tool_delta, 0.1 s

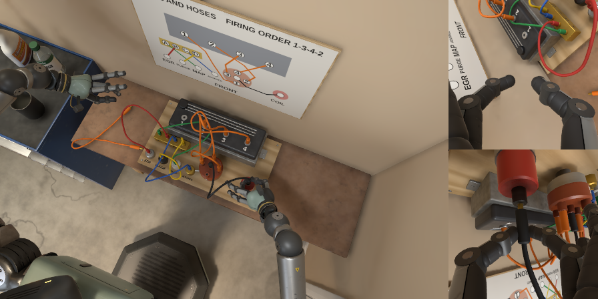R 87 1137 230, -29 65 70, -94 -5 -35, 7, tips 0 -13 143, 23 78 145, 0 11 145, -23 78 145. L -380 993 496, 76 64 4, -63 76 -18, 20, tips 0 19 145, 23 -97 134, 0 -18 147, -23 -103 129. Base. Camera 1309, 0 96 29, 100 0 0

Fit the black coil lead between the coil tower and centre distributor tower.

R504500504500500500493t500534479i500500500m500447445r500500500 L500500500500500500499t500500500i500495496m500500500r500500500 B500500500
